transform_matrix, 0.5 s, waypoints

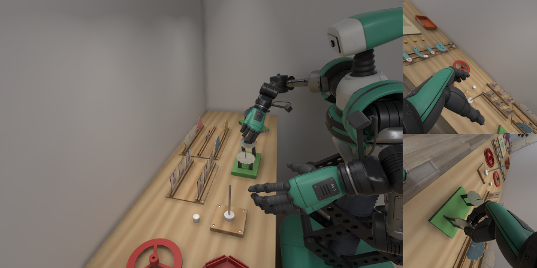R 440 5 92, 38 -20 -90, 8 98 -18, 0, tips 16 41 123, 21 55 122, 5 54 120, -10 40 66, -21 39 60. L 366 444 237, 57 -69 -45, -69 -70 20, 96, tips 15 12 123, 21 -106 124, 4 -106 125, -13 -107 122, -28 -104 102. Base. Camera 414 872 561, 23 -86 -45, -97 -24 -4
right matrix: -0.920 0.082 0.382 0.440 0.007 0.981 -0.195 0.005 -0.391 -0.177 -0.903 0.092; gripper: 0.000; thumb: 0.016 0.041 0.123; index: 0.021 0.055 0.122; middle: 0.005 0.054 0.120; ring: -0.010 0.040 0.066; little: -0.021 0.039 0.060
left matrix: 0.454 -0.687 0.567 0.366 -0.197 -0.698 -0.689 0.444 0.869 0.201 -0.452 0.237; gripper: 0.096; thumb: 0.015 0.012 0.123; index: 0.021 -0.106 0.124; middle: 0.004 -0.106 0.125; ring: -0.013 -0.107 0.122; little: -0.028 -0.104 0.102
base: 0.000 0.000 0.000

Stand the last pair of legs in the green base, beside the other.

right matrix: -0.870 0.102 0.483 0.431 0.000 0.978 -0.207 0.005 -0.493 -0.180 -0.851 0.081; thumb: 0.016 0.047 0.121; index: 0.021 0.052 0.121; middle: 0.005 0.051 0.118
left matrix: 0.454 -0.687 0.567 0.366 -0.197 -0.698 -0.689 0.444 0.869 0.201 -0.452 0.236
